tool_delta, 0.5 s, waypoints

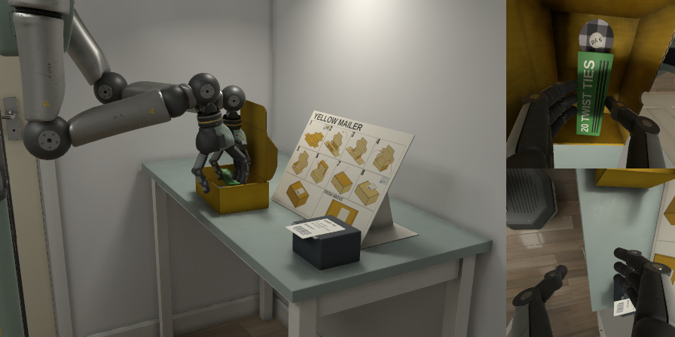R -77 381 1265, 17 98 6, 88 -18 44, 72, tips 0 -46 145, 23 43 147, 0 44 147, -23 44 147. L -73 447 1563, -5 100 5, -93 -3 -38, 40, tips 0 30 145, 23 -27 147, 0 -27 147, -23 -27 147. Base. Camera 526, 0 27 96, 100 0 0

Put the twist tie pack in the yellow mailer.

R500500500500500500499t500500500i500501500r500500500 L501500540501503500486t500497500i500502500m500502500r500502500 B500500500
